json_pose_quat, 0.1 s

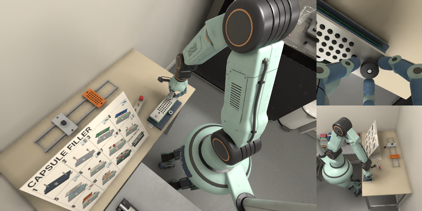R 76 -342 78, 0 -1 -100, -68 -73 0, 31, tips 0 -23 147, 20 12 147, -21 11 147. Base. Camera 335 93 812, -19 -45 -87, -98 17 13
{"arm": {"position": [0.076, -0.342, 0.078], "rotation": [0.002, 0.931, -0.364, 0.001], "gripper": 0.031, "thumb": [0.000, -0.023, 0.147], "index": [0.020, 0.012, 0.147], "middle": [-0.021, 0.011, 0.147]}, "base": [0.000, 0.000, 0.000]}

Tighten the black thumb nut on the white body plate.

{"arm": {"rotation": [0.002, 0.991, -0.133, 0.002]}}
